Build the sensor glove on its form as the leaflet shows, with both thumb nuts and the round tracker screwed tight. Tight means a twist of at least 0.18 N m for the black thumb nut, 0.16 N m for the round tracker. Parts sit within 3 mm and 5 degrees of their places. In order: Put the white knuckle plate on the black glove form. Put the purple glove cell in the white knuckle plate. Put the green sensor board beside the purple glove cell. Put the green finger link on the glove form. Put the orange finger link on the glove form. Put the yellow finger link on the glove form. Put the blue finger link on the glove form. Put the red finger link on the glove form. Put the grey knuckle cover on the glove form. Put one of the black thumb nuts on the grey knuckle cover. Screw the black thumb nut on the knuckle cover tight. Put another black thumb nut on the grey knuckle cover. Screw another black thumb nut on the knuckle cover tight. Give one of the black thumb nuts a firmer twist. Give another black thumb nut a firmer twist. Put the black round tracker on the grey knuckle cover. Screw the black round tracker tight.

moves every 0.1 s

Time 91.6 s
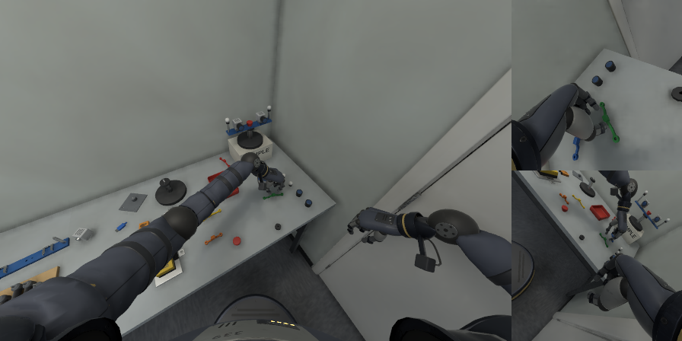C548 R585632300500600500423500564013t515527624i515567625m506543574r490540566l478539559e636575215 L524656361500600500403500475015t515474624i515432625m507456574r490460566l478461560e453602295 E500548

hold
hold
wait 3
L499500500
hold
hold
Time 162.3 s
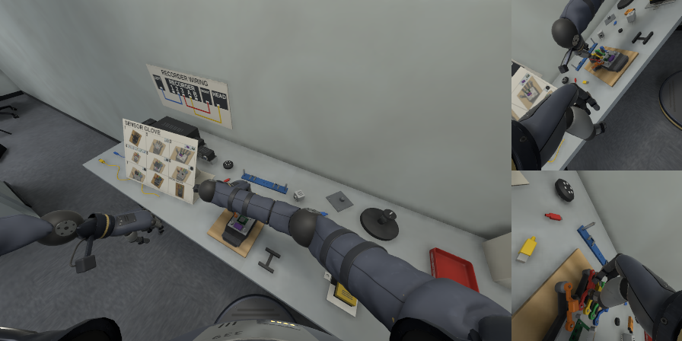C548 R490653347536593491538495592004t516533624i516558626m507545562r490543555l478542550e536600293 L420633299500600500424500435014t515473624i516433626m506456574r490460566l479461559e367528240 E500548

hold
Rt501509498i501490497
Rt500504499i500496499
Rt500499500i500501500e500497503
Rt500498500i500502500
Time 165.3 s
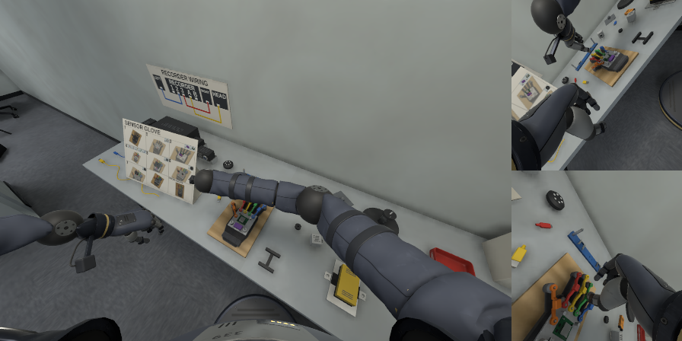C548 R490640347535593491538495592014t515526624i515568625m507543574r490540566l479540559e540588302 L420633299500600500424500435014t515473624i516433626m506456574r490460566l479461559e367528240 E500548

hold
Rt500498501i500503501m500500503
Rt500487502i501514503m499502517
Rt500474501i504526501m498519539
Rt500468498i508530498m497550546
Rt500475497i506522497m501558531
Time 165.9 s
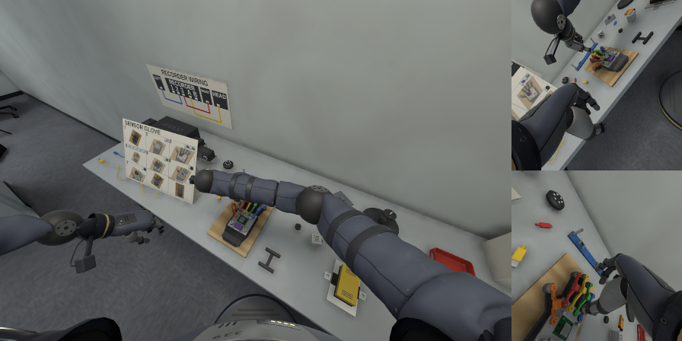C548 R490640347535593491538495592075t515497625i521598626m504576622r490540566l479540559e540588302 L420633299500600500424500435014t515473624i516433626m506456574r490460566l479461559e367528240 E500548

R500500500t500486497i505512497m502537510
Ri502504499m502519500
hold
hold
R514500501t500509501i500493501m500495500e516496506
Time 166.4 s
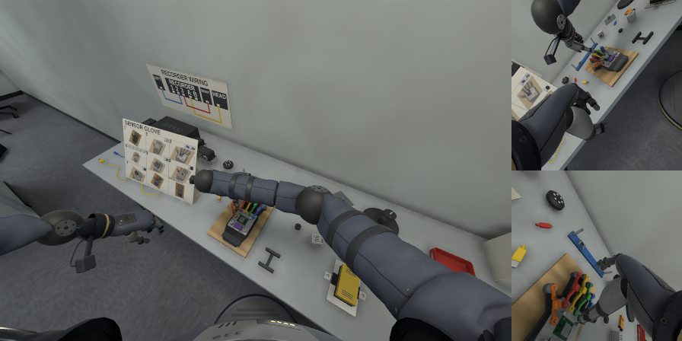C548 R491640347535593491538495592096t515488623i524605624m506606625r490540566l479540559e540588302 L420633299500600500424500435014t515473624i516433626m506456574r490460566l479461559e367528240 E500548

R530500502500499501500t500518502i500488501m500488500e535495510
R544500504501498503500t500516501i500487500m500488500e551499508
R553500504501497504500t500513500i500489500m500488500e561501503
R558500504501496505500t500512500i500488500m500488500e567500497
R559500503500496505500t500513500i500487500m500488500e568497492
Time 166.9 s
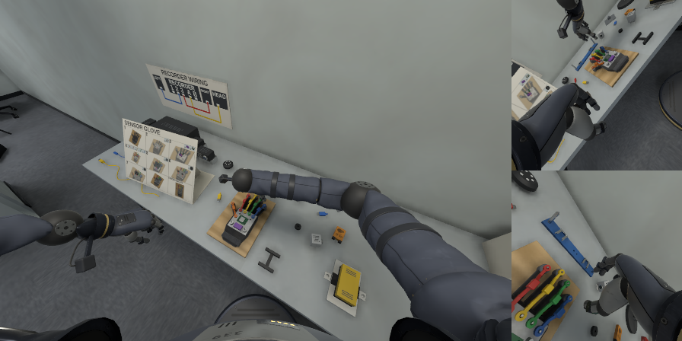C548 R517641349529595494533495594058t515512624i524584625m506586625r490540566l479540559e568587305 L420632299500600500424500435014t515473624i516433626m506456574r490460566l479461559e367528240 E500548

R560500503500496505500t500512500i500488500m500488500e567495486
R560500504501495506500t500509500i500488500m500488500e565492481
R560501504501495506500t500499500i500499500m500499500e562493474
R560500504501495506500t501505499i500497499m500497499r500501499l500500499
R560500504501495506500t500499500i500499500m500499500r500501500l500499500
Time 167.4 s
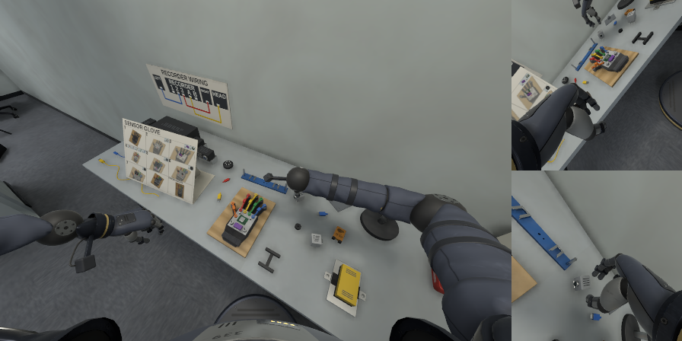C548 R550641352519598498524497597037t515522624i524573625m506575625r490540565l479540559e604583293 L420632299500600500424500435014t515473624i516433626m506456574r490460566l479461559e367528240 E500548

R560500504500496507500t500504500i500496500m500496500
R560500504500496507500t500501500i500498500r500500501
R560501504501495506500t500502500i500499500
R560501505501495506500t500507499i500497500m500497499r500500498l501501499e532478466
R559502505500496506500t500501500i500500501m500499500r500499500l501500500e526478470
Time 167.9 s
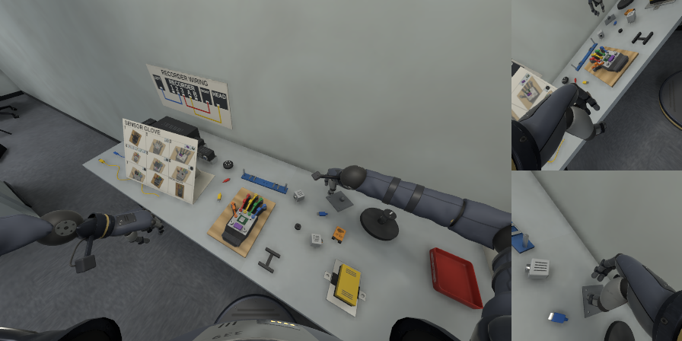C548 R583641355507600500516499599028t515527624i524569625m506571625r490541565l479539559e627574273 L420633299500600500424500435014t515473624i516433626m506456574r490460566l479461559e367528240 E500548

R556507504500496505500t500505499i500498499m500497499r500500499l500500499e519484475
R551514503500497504500t500496501i500501500m500500501r500500501l500500501
R536523503500498504500
R521529502501498503500
R509527501
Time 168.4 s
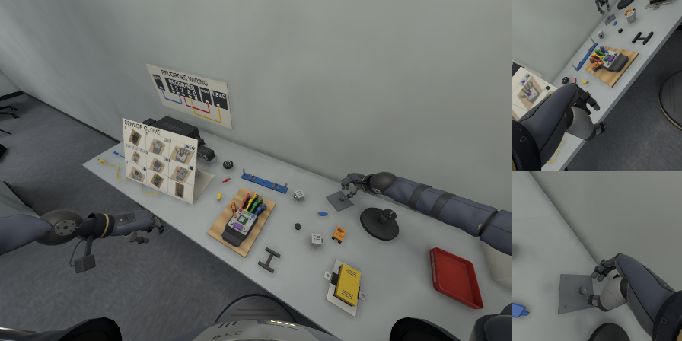C548 R603652356500600500510500599032t515524625i524570625m506571626r490540566l479539560e632570265 L420632299500600500424500435014t515473624i516433626m506456574r490460566l479461559e367528240 E500548

R502520500
R499510500500500500500
R499503499
hold
hold
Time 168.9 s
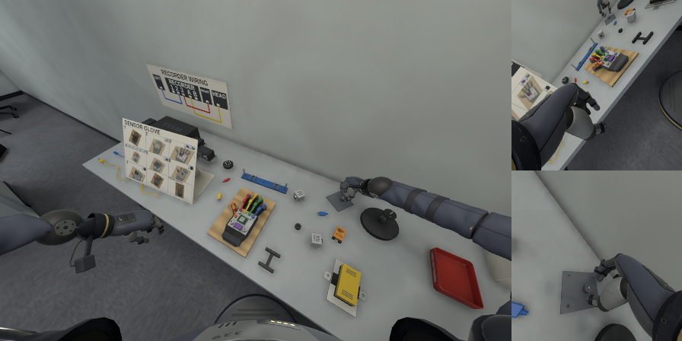C548 R603656356500600500510500599032t515523625i524570625m506571626r490540566l479539560e631573266 L420632299500600500424500435014t515473624i516433626m506456574r490460566l479461559e367528240 E500548

R501504500
R501509500
R500511500
R499511500
R500509500
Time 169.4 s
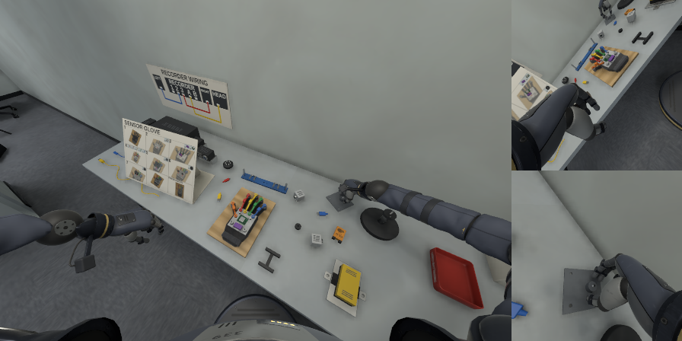C548 R603661356500600500510500599032t515523625i524570625m506571626r490540566l479539560e630575267 L420632299500600500424500435014t515473624i516433626m506456574r490460566l479461559e367528240 E500548

R500507500
R500504500
hold
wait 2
Rt500506500i500495500m500494500
hold
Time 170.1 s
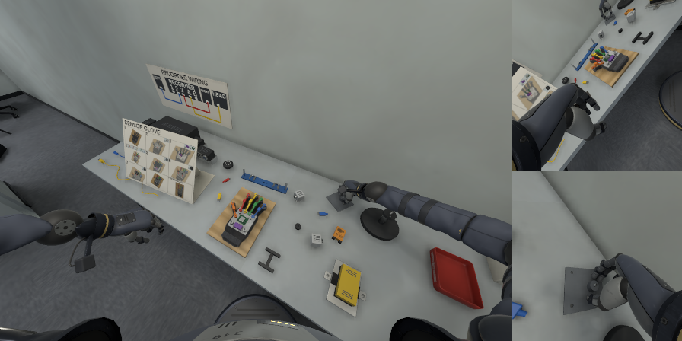C548 R603663356500600500510500599026t515526625i524568626m506568626r490540566l479539560e629576267 L420632299500600500424500435014t515473624i516433626m506456574r490460566l479461559e367528240 E500548

Rt500506500i500495500m500494500
Rt500505500i500495500m500494500
Rt500505500i500495500m500494500
Rt500506500i500494500m500494500
Rt500504498i500498499m500498498
